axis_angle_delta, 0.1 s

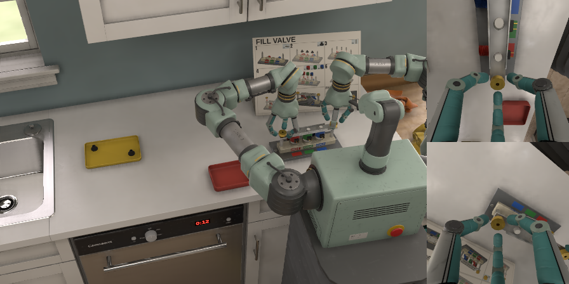R 474 -93 112, 0 0 -100, -6 100 0, 38, tips 0 -27 147, 23 14 147, -23 14 147. L 461 98 107, -1 0 -100, -82 -57 0, 38, tips 0 27 147, 23 -13 147, -23 -13 147. Base. Camera -803 542 1312, 72 -11 -69, -17 -99 -2

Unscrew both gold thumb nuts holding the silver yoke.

right position: -0.1 0.0 -0.6; gripper: 3.8; thumb: 0.0 0.0 0.0; index: 0.0 0.0 0.0; middle: 0.0 0.0 0.0
left position: 0.0 0.0 -0.1; gripper: 3.8; thumb: 0.0 0.0 0.0; index: 0.0 0.0 0.0; middle: 0.0 0.0 0.0
base: 0.0 0.0 0.0
